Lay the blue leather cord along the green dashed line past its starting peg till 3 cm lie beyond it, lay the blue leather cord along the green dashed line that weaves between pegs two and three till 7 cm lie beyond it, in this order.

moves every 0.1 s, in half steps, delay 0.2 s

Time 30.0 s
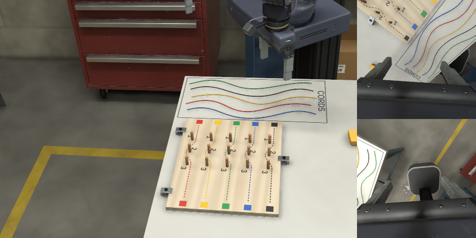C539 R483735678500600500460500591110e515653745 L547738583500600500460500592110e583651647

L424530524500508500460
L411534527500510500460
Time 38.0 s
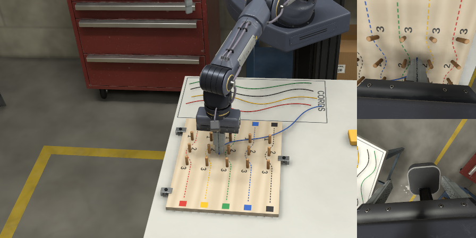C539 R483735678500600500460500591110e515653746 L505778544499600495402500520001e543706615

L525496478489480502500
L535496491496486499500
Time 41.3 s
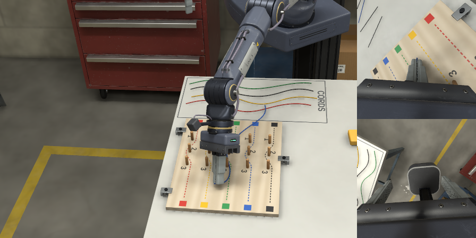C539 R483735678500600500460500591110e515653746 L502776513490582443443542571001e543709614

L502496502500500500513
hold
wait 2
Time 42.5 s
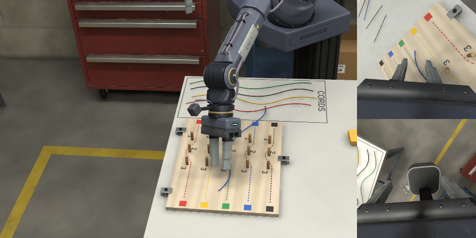C539 R483735678500600500460500591110e515653746 L505766520494584446442541571040e544695618

L591458555527456509500
L596464550526454513500
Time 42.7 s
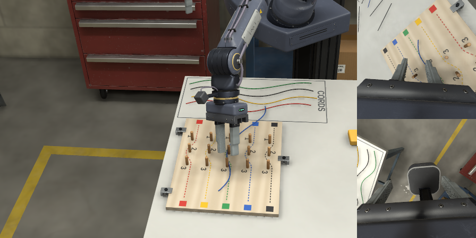C539 R483735678500600500460500591110e515653746 L511760526499587451435536567040e547686622

L593472545523454517500
L591474543521454518500
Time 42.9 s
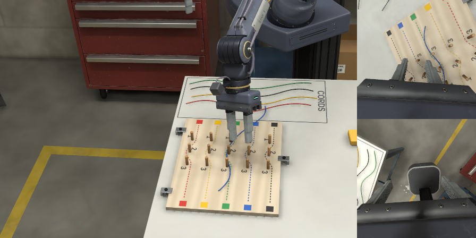C539 R483735678500600500460500591110e515653746 L521755532503592460424528559040e552679624

L582478539517458518500
L569480532513462517500
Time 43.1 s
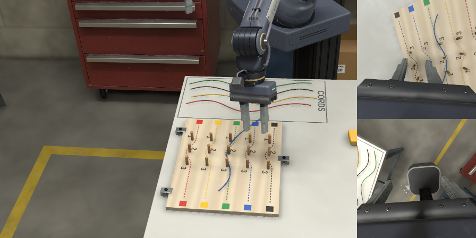C539 R483735678500600500460500591110e515653746 L531752536503595468414518547040e557674625

L556486527509470514500
L541490520506478511500
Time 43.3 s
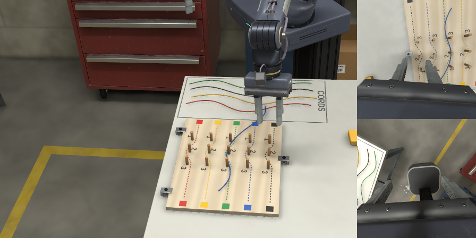C539 R483735678500600500460500591110e515653746 L540750540501597474406510534040e563670627

L524492513503488507500
L511494506502496502500
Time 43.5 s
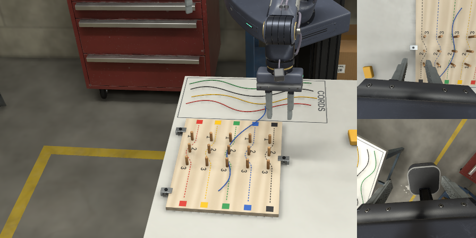C539 R483735678500600500460500591110e515653746 L546749543498598478403504523040e567667628

hold
hold
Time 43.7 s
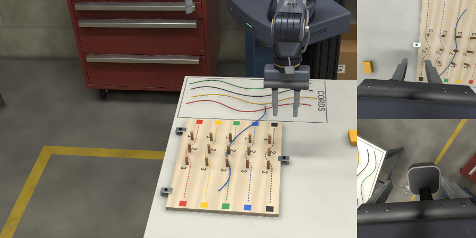C539 R483735678500600500460500591110e515653746 L549748544497598479402500517040e569666629

L502498502500500500500
hold
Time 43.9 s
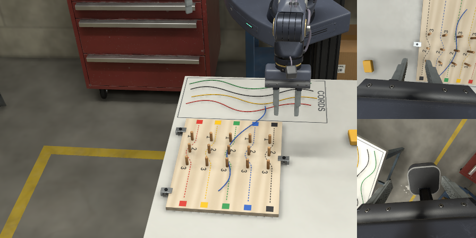C539 R483735678500600500460500591110e515653746 L549748544496598479401500517040e569666629

hold
hold
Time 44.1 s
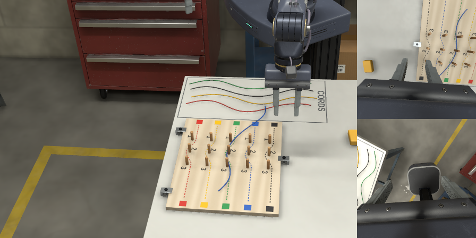C539 R483735678500600500460500591110e515653746 L549748544497598480401500517040e569666629

hold
hold
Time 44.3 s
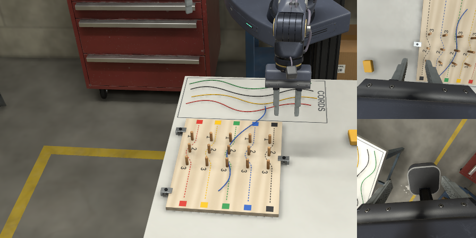C539 R483735678500600500460500591110e515653746 L549748544497598480401500517040e569666629

hold
hold
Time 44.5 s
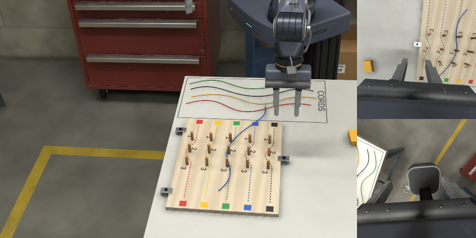C539 R483735678500600500460500591110e515653746 L549748544497598480401500517040e569666629

hold
hold
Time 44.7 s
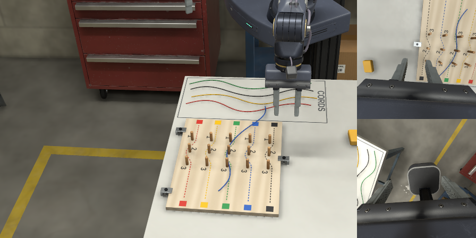C539 R483735678500600500460500591110e515653746 L549748544497598480401500517040e569666629

done
